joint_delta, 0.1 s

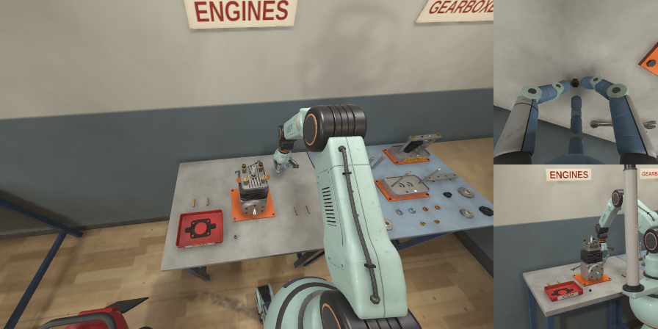R joints 5 51 80 0 43 -90, 579 -59 36, 0 -2 -100, 8 100 -2, 24, tips 0 -19 146, 20 6 147, -17 11 147. Torso joints 296. Base. Head -8 50. Camera 47 199 744, 64 -9 -77, -14 -99 0

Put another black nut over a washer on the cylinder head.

R502503497504502493499t500500500i499500500m501501500 B500500500
